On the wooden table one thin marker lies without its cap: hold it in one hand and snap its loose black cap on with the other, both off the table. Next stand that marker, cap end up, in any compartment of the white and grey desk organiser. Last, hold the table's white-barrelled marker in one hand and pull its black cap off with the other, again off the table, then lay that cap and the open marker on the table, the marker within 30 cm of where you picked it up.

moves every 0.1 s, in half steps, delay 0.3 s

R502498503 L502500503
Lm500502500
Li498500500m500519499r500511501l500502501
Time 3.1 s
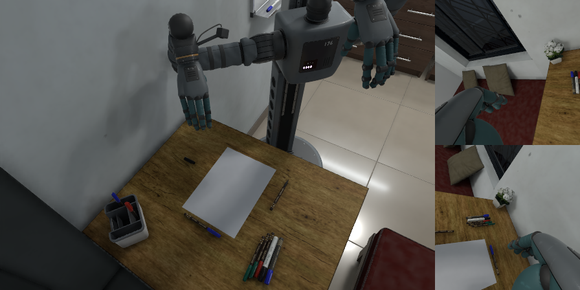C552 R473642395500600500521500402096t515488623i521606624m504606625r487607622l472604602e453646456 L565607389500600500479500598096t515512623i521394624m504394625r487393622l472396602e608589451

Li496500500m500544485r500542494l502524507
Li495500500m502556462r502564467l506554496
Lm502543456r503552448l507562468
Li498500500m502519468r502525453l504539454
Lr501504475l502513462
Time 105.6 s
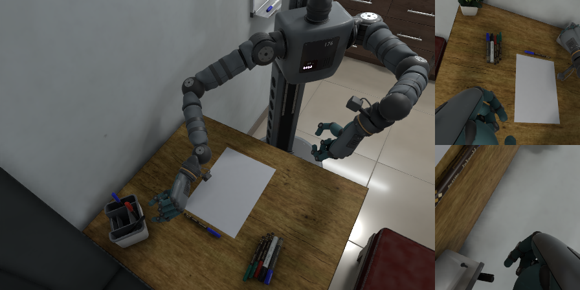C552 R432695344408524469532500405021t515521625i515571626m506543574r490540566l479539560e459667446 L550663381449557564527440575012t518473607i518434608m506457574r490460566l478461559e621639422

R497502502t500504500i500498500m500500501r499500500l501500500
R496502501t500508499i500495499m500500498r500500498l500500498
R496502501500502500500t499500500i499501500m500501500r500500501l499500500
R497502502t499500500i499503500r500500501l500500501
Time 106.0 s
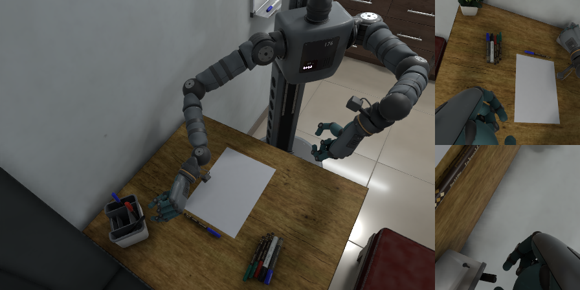C552 R431696343408524470531500405015t515524624i516566625m506543574r490540566l479539559e460668446 L550663381449557564527440575012t518473607i518434608m506457574r490460566l478461559e621639422

R497502502i499505501m500500502
R497502502
R498502501500502500500
R498502501
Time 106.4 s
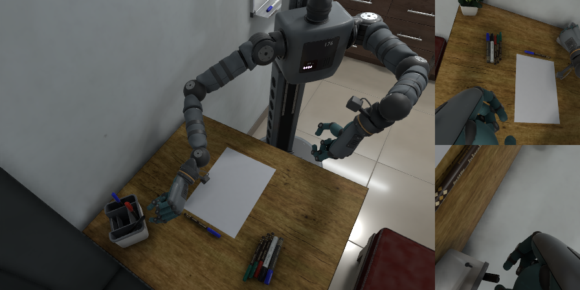C552 R430697343407524471530500405014t515526624i515567625m506544574r490540566l479539560e461669445 L550663381449557564527440575012t518473607i518434608m506457574r490460566l478461559e621639422

R496502501
R494502502
R491502501
R490500499
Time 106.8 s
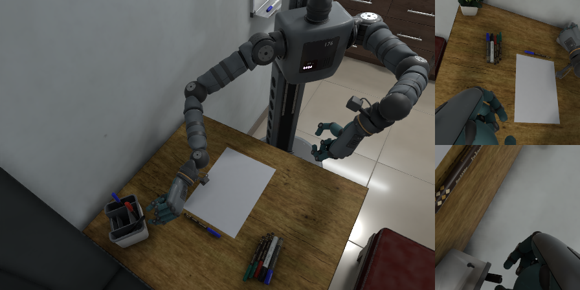C552 R429697342407524471530500404014t515526624i515567625m506544575r490540566l479539560e461670445 L550663381449557564527440575012t518473607i518434608m506457574r490460566l478461559e621639422

R487500499
R487500499
R487500499
R490500499
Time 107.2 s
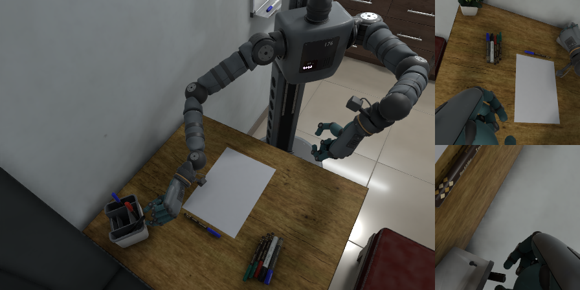C552 R425698342407524472529500404014t515526624i515567625m506544575r490540566l479539560e462670444 L550663381449557564527440575012t518473607i518434608m506457574r490460566l478461559e621639422

hold
hold
hold
R499496503t500504500i500495500
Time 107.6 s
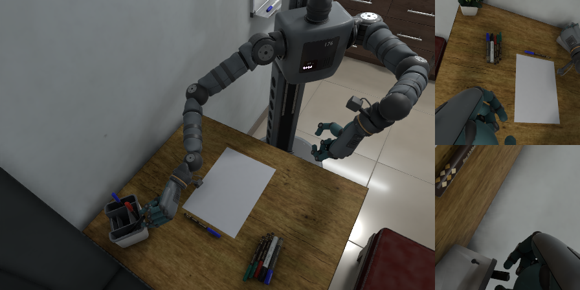C552 R424699341407524471530500404014t515526624i515567625m506544575r490540566l479539560e462671443 L550663381449557564527440575012t518473607i518434608m506457574r490460566l478461559e621639422

hold
Rt500504500i500495500
Rt500504500i500495500
Ri500495500
Rt500503500i501495500
Rt500503500i501494500
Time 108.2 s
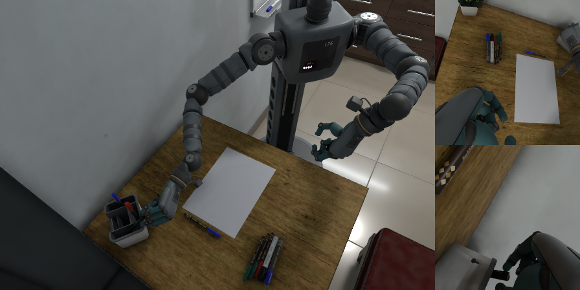C552 R423698341407524471530500404008t515530624i515562625m506543575r490540566l479539560e462671443 L550663381449557564527440575012t518473607i518434608m506457574r490460566l478461559e621639422

R501498504t501500500i500498499
Rt501504499i501494498m500500498r500500498l500500499
R501494504499502498500t501506498m500500497r500500497l500500497
R501492502501502497500t500507498i501494498l501500497
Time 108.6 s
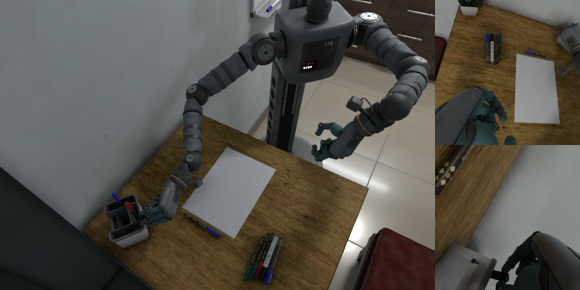C552 R423698341407524471530500404004t515532624i516558626m506543575r490540566l479539560e462671443 L550663381449557564527440575012t518473607i518434608m506457574r490460566l478461559e621639422

R503488501502500496500m500500497r500500497
R503488501501498494500m500500497r500500497l501501498
R503486501502500492500t501505499m500500497l500500498
R503486501503500491500m500500497r500501497l500500498
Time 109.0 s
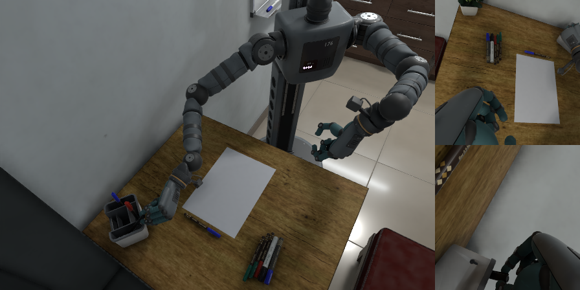C552 R423698340408526472529500404003t515533624i516557625m506544572r490540563l479539557e462670443 L550663381449557564527440575012t518473607i518434608m506457574r490460566l478461559e621639422

R501484502505500489500
R501484502506500487500t501506499m500500497l500501498
R501482502506500484500
R498482501506500484500
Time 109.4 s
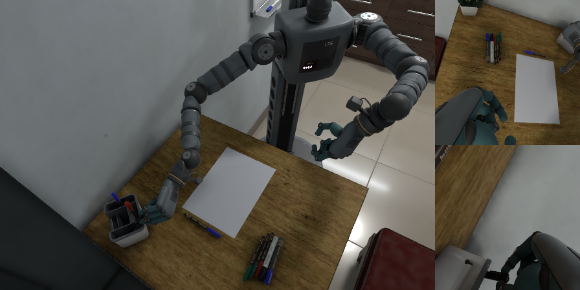C552 R424695340409532472529501404003t515532624i516557625m506544568r490540560l479539555e461667442 L550663381449557564527440575012t518473607i518434608m506457574r490460566l478461559e621639422

R498484501506500484500
R498484501506500484500
R498484501506500484500
R498486501506500484500
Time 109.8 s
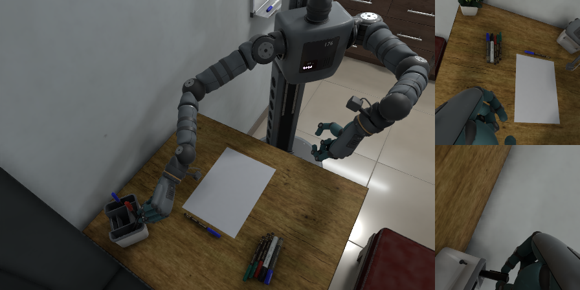C552 R423693339414544474529502404003t515532624i516557625m506544566r490541559l478540553e461663441 L550663381449557564527440575012t518473607i518434608m506457574r490460566l478461559e621639422

R497486502508500483500
R496486501508500483500
R494488502506500484500
R496490501506500484500
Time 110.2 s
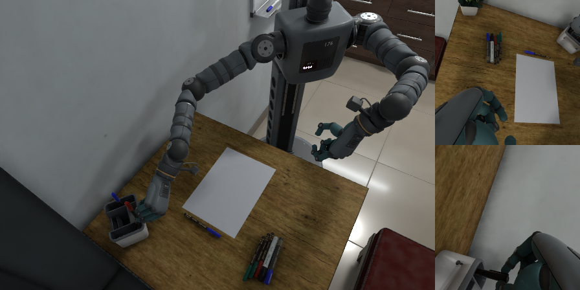C552 R422690339421557478530503405003t515532624i516557625m506544566r490541559l479540553e461660438 L550663381449557564527440575012t518473607i518434608m506457574r490460566l478461559e621639422

R493490500506500484500
R493490500507500486500
R494492502506500487500
R496494501504500488500
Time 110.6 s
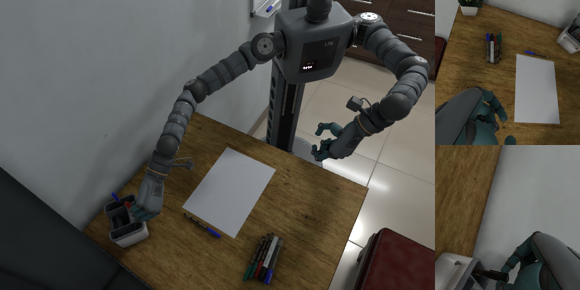C552 R421689338428567480530504405003t515532624i516557625m506544566r490541559l479540553e464659433 L550663381449557564527440575012t518473607i518434608m506457574r490460566l478461559e621639422

R496494501504500488500
R498494501503500491500
hold
hold
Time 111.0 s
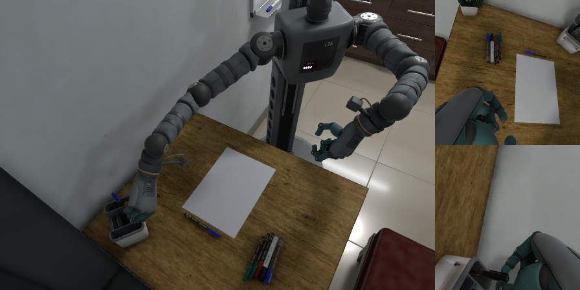C552 R419688338437576484531505405003t515532624i516557625m506544566r490541559l479540553e468657427 L550663381449557564527440575012t518473607i518434608m506457574r490460566l478461559e621639422

hold
R503498505500500500500
hold
hold
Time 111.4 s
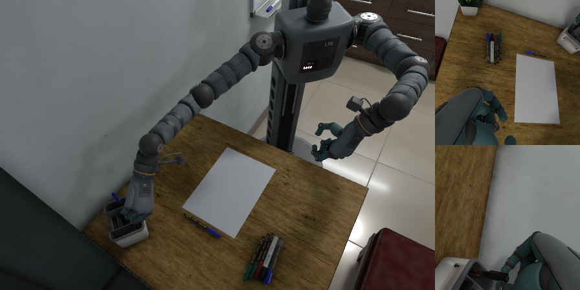C552 R419687337438577484531505405003t515532624i516557625m506544566r490541559l479540553e469656426 L550663381449557564527440575012t518473607i518434608m506457574r490460566l478461559e621639422

hold
hold
hold
hold
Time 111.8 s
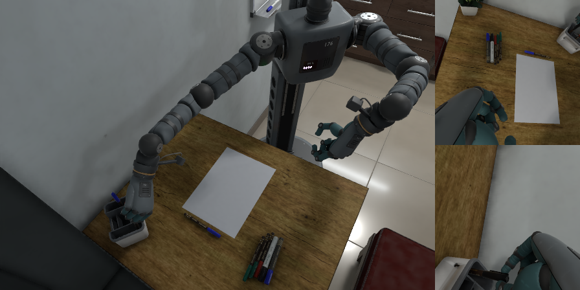C552 R419687337438577484531506405003t515532624i516557625m506544566r490541559l479540553e469656425 L550663381449557564527440575012t518473607i518434608m506457574r490460566l478461559e621639422

R504498507
R506498508
R504498509
R504498509501500497500t501507498i501496499r500501499
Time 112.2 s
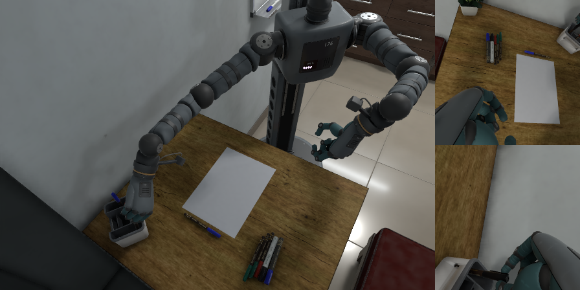C552 R419687337438577484531506405003t515532624i516557625m506544566r490541559l479540553e469656426 L550663381449557564527440575012t518473607i518434608m506457574r490460566l478461559e621639422

R505500511
R507500510
hold
R503500505
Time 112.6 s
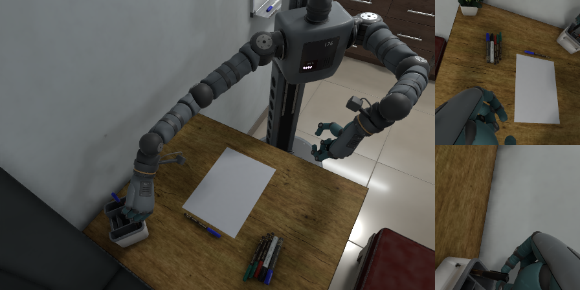C552 R420688338439578485531505405003t515533624i516558626m506544566r490541559l479540553e468656427 L550663381449557564527440575012t518473607i518434608m506457574r490460566l478461559e621639422

R503502505
hold
hold
hold
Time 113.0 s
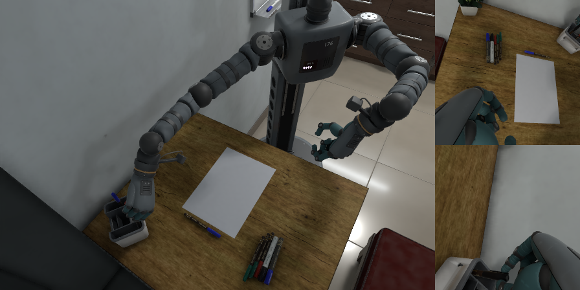C552 R420688339439578485531506405002t515533624i516558626m506544566r490542559l479540553e467657427 L550663381449557564527440575012t518473607i518434608m506457574r490460566l478461559e621639422

hold
hold
R504500507
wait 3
Rt500503499i500497499
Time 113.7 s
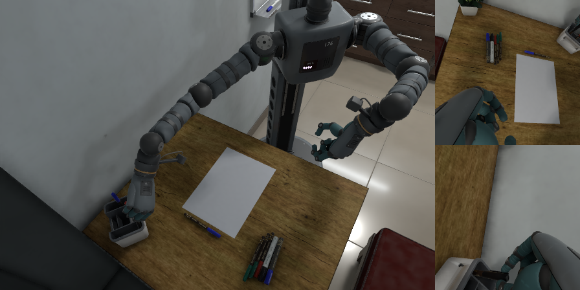C552 R420688339439578485531506405002t515533624i516558626m506544566r490542559l479540553e467657428 L550663381449557564527440575012t518473607i518434608m506457574r490460566l478461559e621639422

R505496504t499500500i500499500
Rt500499500i500501500
Rt500498500i500502500
Rt501498500i500502500
Rt501497500i500503500
Rt500496500i499506500m500500502r500500502l500500502
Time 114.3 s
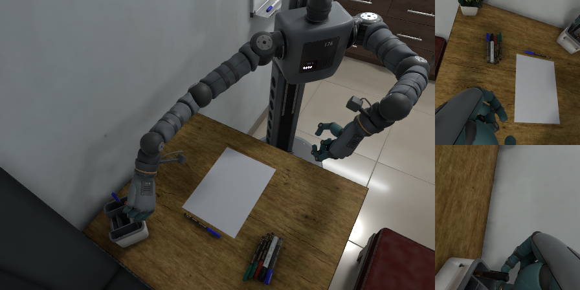C552 R420688339439578485531506405004t515532624i516559626m506544566r490542559l479540553e467657428 L550663381449557564527440575012t518473607i518434608m506457574r490460566l478461559e621639422

Rt500498500m500498504r500499505l501498503
Rm500498504
Rm500499504r500499504l501499503
Rl500500502
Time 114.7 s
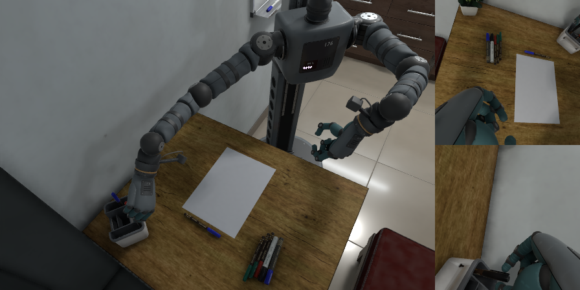C552 R420688339439578485531506405010t515528624i516564626m506544567r490542560l478540554e467657428 L550663381449557564527440575012t518473607i518434608m506457574r490460566l478461559e621639422

Rm500500502r500500502
Rm500501502r500500502l500500502
hold
hold
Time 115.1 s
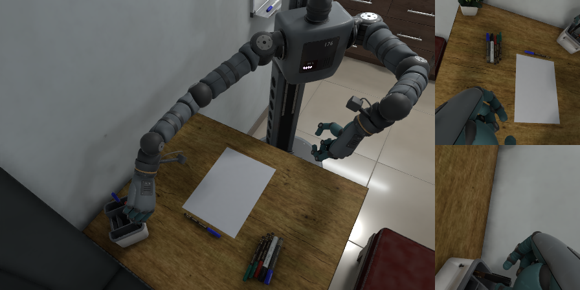C552 R420688339439578485531506405011t515528624i515566626m506542572r490541565l479539558e467657428 L550663381449557564527440575012t518473607i518434608m506457574r490460566l478461559e621639422

Rm500501502
hold
hold
hold
